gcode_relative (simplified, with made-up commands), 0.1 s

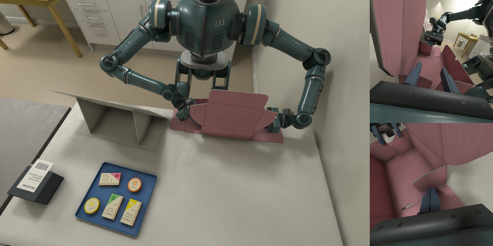R 416 32 22, 28 72 -63, 93 -36 0, 0. L 397 253 76, -2 -98 -19, -100 3 -2, 48. Base. Camera 891 44 738, -54 -10 -83, -16 99 -1

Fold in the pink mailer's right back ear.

T1 G91 G1 X-11.2 Y-20.5 Z9.4 A-2.6 B0.6 C3.5 S5.0
T2 G91 G1 X0.0 Y0.0 Z0.0 A0.0 B0.0 C0.0 S47.7
